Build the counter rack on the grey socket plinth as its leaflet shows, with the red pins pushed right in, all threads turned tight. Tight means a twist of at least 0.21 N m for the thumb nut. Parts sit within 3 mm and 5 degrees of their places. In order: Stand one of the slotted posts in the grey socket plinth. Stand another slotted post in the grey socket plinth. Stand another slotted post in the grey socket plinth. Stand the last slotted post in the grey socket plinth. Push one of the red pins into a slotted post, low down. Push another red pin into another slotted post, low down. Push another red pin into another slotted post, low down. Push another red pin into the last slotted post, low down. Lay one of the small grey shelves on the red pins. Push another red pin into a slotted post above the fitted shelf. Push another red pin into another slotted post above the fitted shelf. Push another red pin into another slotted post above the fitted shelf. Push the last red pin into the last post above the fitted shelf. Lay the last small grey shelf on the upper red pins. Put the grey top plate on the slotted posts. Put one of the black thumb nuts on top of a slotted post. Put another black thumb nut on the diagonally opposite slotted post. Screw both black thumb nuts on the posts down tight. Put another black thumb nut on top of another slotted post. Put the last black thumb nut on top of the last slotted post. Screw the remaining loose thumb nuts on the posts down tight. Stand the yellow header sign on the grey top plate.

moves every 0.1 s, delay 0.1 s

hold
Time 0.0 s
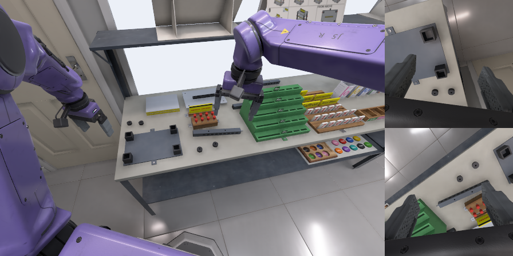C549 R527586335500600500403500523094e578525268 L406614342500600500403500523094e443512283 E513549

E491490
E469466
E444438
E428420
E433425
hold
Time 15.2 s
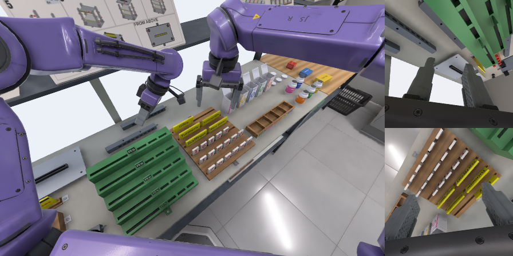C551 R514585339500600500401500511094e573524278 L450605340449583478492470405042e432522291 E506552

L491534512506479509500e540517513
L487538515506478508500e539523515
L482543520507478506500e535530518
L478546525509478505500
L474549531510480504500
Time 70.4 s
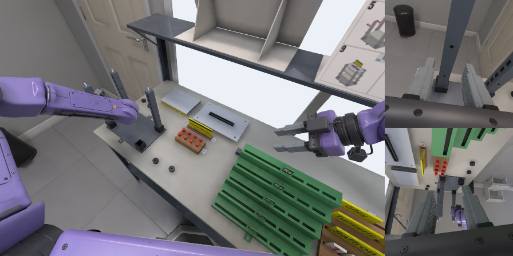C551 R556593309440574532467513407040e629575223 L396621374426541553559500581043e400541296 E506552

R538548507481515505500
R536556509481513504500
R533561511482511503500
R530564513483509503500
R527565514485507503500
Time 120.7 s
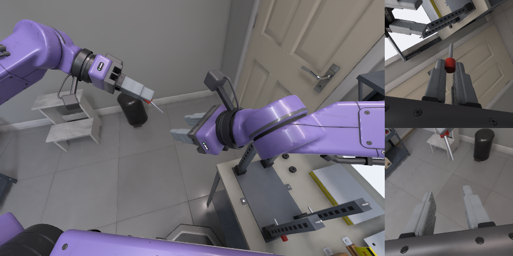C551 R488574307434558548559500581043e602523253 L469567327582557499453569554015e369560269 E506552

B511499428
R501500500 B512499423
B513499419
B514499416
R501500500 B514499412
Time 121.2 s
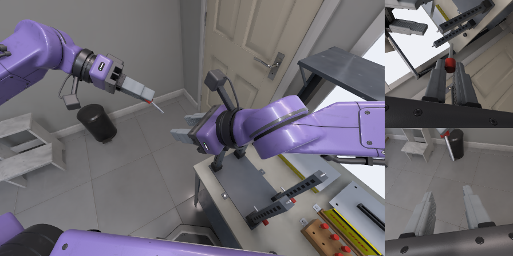C551 R489574307434558548559500581043e602523253 L469567327582557499453569554015e369560269 E506552

B514499410
L501500500 B514499409
B515499409
B515499409
B515499409
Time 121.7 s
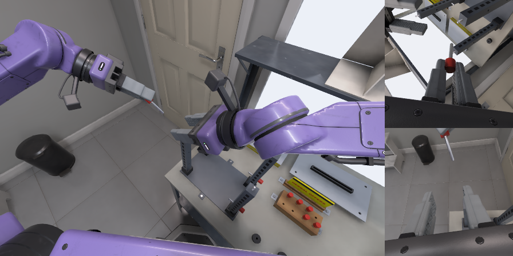C551 R489574307434558548559500581043e602523253 L469567327582557499453569554015e369559269 E506552

B514499410
B514499413
B513499416
L500499499 B513499420
B512499425
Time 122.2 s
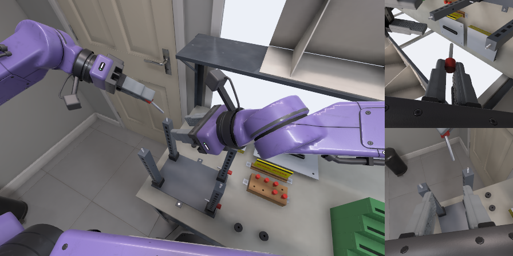C551 R489574307434558548559500581043e602523253 L469567327582557499453569554015e369559269 E506552

B511499430
B510499436
B510499441
B509499448
L499500500 B507499455
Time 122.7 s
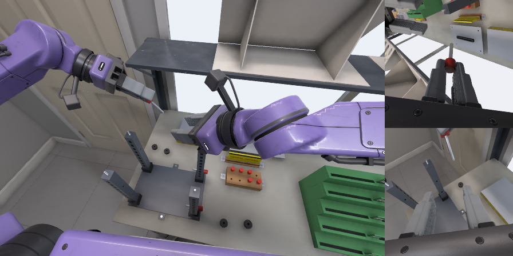C551 R489574307434558548559500581043e602523253 L469567327582557499453569554015e369559269 E506552

B506499463
B505500471
B504500479
R499500500 L499500499 B502500487
B501500494
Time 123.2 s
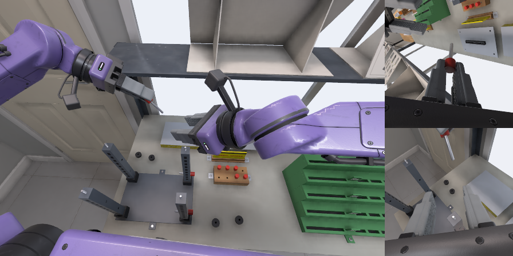C551 R489574307434558548559500581043e602523253 L469567327582557499453569554015e368560269 E506552

hold
L499499499
hold
R500500500
hold
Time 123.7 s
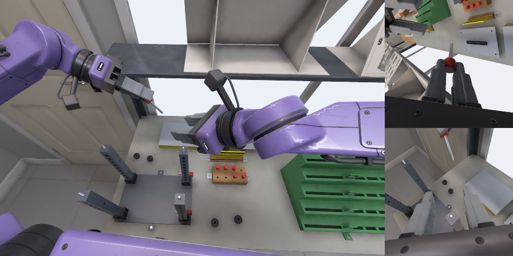C551 R488574307434558548559500581043e602523253 L469567327582557499453569554015e369560269 E506552

L500500500
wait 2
L489510498500499497500
L477521497500497493500
L464534494500496489500
L456541493501495487500
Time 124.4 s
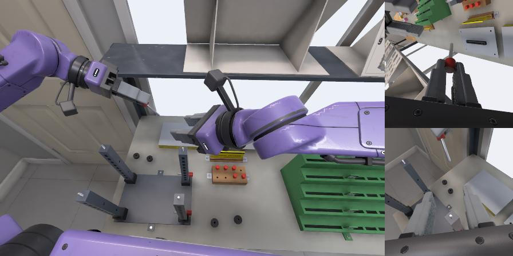C551 R488574307434558548559500581043e601523253 L464571326585553501455571554015e366563266 E506552

L453545491501495486500
L453546492501495486500
L454546492500496487500
L453545494500496487500
L451545495500495487500
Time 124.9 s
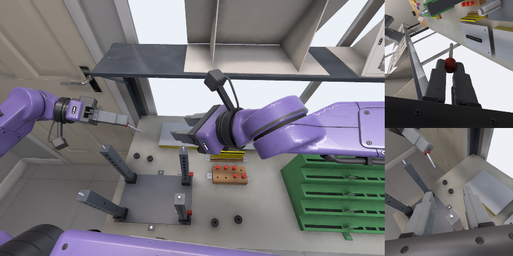C551 R488574307434558548559500581043e602523253 L446589323593535507466579552015e362583245 E506552

L450544496501495487500
L450545495501495487500
L451545494501495487500
L454547492500495486500
L457549490500495485500
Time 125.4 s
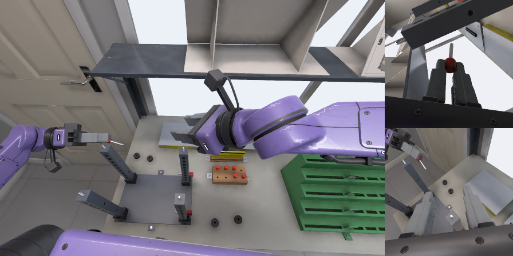C551 R488574307434558548559500581043e602523253 L425607321598516515478584551015e365593230 E506552

L464552485500495485500
L470555481501495484500e509520490
L480556477501495484500e511524491
L490554477501495484500e513527493
L502544480500496487500
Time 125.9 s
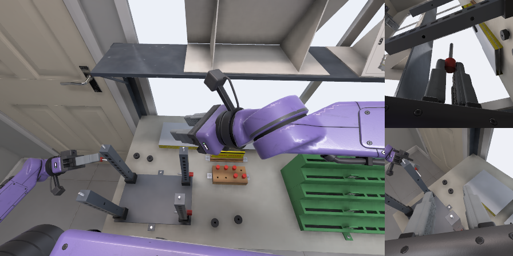C551 R488574307434558548559500581043e602523253 L412629314597494522494586550015e368601225 E506552

L510532486500498490500
L511518492
hold
hold
hold
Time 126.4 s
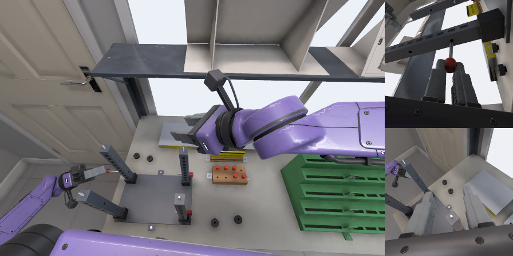C551 R488574307434558548559500581043e601523253 L414640310595483524503586550015e372608224 E506552

hold
L505499499500499500500
L510499499500498500500
L516499498
L519500499
L522500499
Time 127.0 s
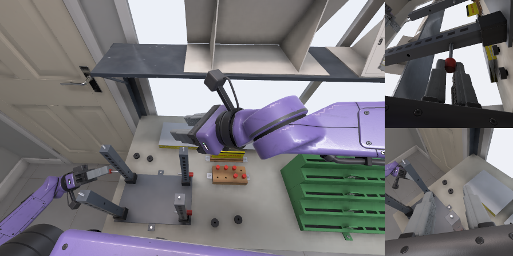C551 R488574307434558548559500581043e602523253 L417640309595483526502586550015e373608223 E506552

L524500499
L524500499
L522500499e505505495
L515500499
hold
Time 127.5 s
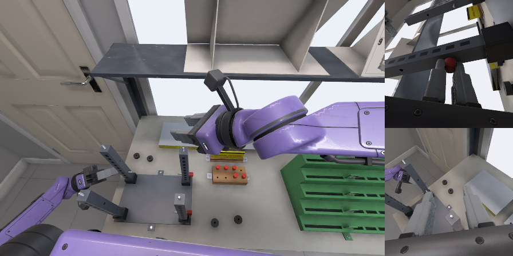C551 R488574307434558548559500581043e601523253 L427640309595483526502586550015e374609221 E506552

hold
hold
hold
L500500500
L499500500500500500510
hold
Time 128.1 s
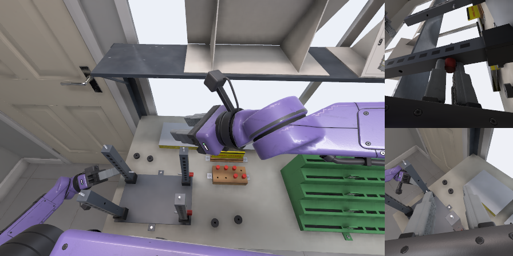C551 R488574307434558548559500581043e602523253 L428640309595483526502586550017e375610220 E506552

hold
hold
R501498501 L497500499
R510488505498499498500 L484499495
R521476508497499497500 L471495492502501502500
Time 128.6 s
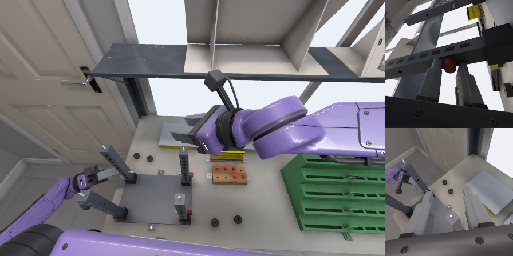C551 R489574308434558548559500581043e602523253 L427640309595482526502586550025e374610220 E506552

R536465506497498497500 L471477494507504506500
R548461501498499499500 L481457498513506510500e491481497
R556461495e543546476 L493442501517508512500e492482498
R561463492500500501500e540549474 L499438501519509513500e494486498
R562464490501500501500 L502440500519510514500e494487502
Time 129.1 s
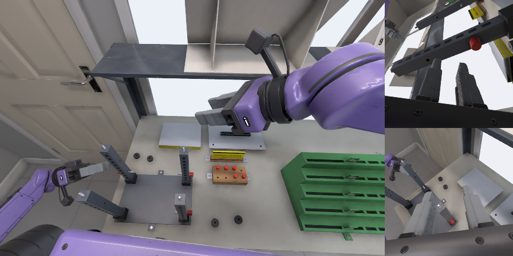C551 R505560308435561546558501582043e614535248 L418627307598490518496579562025e372604219 E506552

R562466490501501501500 L503444500519510514500e494489505
R561466489501501501500 L505448500519510514500e493490509
R559468488501501501500 L506452499518510513500e493492511
R551473489 L509455499518511513500
R540479492501501500500 L511459499518511513500
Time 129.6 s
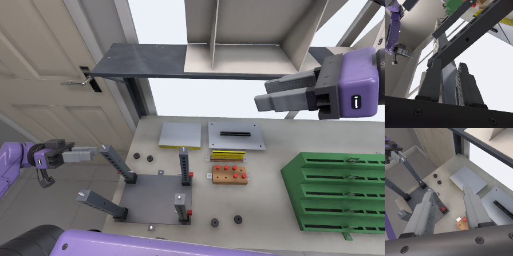C551 R530546304434558547559501581043e626553236 L420605307600507504492558581025e369599221 E506552

R524487496 L514463501518511513500
L516467501518511512500
R503498500 L519470502518512512500
L522473503518513512500
L526476504517513512500
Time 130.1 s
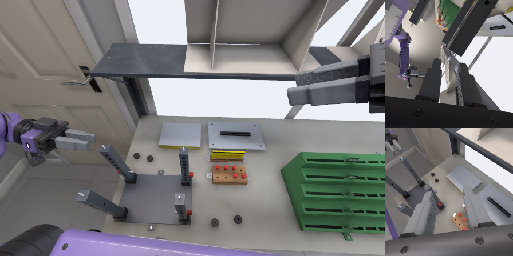C551 R538541302434558548559500581043e628558232 L426590308596526492498534594025e366595229 E506552

L529479506517514512500
L533483506517514511500
L535485507516515511500
L538489508516515511500
L540490509515515511500
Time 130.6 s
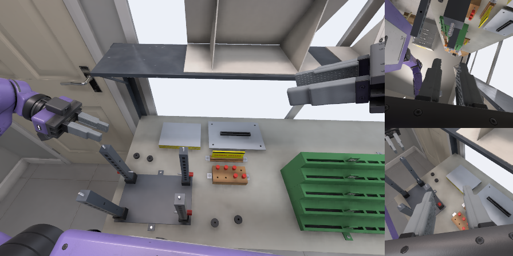C551 R538542302434558548559500581043e627558232 L439582310587545482515512598025e362585244 E506552

L542494509515516511500
L543496508515516511500
L545499507515517511500
L546500506514517510500
L547502505514517510500
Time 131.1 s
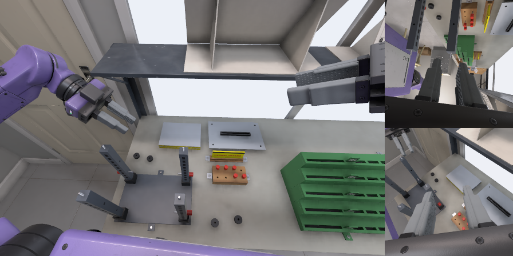C551 R538542302434558548559500581043e627558232 L458580313572564473540494592025e367563265 E506552

L548504504513517510500
L548507502513517511500
L548509500513518511500
L548511499513518510500
L548513497513518510500
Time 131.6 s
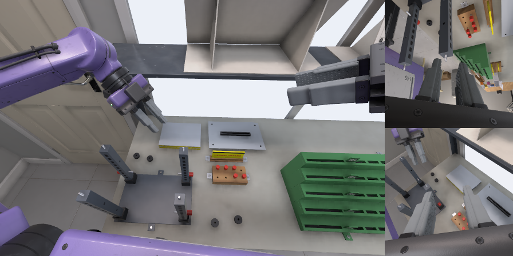C551 R538542302434558548559500581043e627558232 L476582314555578470561487578025e377550279 E506552

L548516495513518509500
L548519494513519509500
L548523493512520509500
L549527494511520508500e557489531
L548534495509521508500e559497531
